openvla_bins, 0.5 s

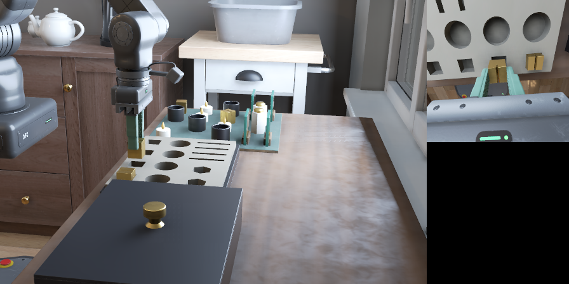R -161 -3 1156, -2 95 32, -14 32 -94, 30. Base. Camera 464, 1 -95 -32

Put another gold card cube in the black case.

127 135 127 128 128 128 60 128 128 128
